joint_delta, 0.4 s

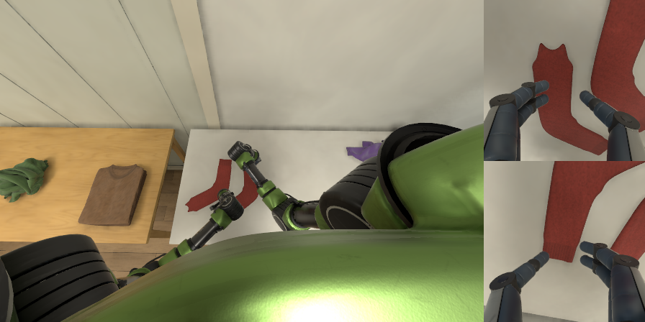R joints -19 1 91 -40 -99 -80, 458 -166 86, 2 0 -100, -10 100 -1, 46, tips 0 -32 146, 12 31 147, -12 31 147. L joints -60 -18 107 -40 -80 -99, 283 10 79, 2 -1 -100, 96 28 2, 46, tips 0 32 145, 12 -31 147, -12 -31 146. Torso joints 771. Base. Camera 92 -16 955, 42 -12 -90, -26 -97 0

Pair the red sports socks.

R515548356538496650499t500500500i500500500m500500501 L462518411498510584501t500500500i500501500m500500500
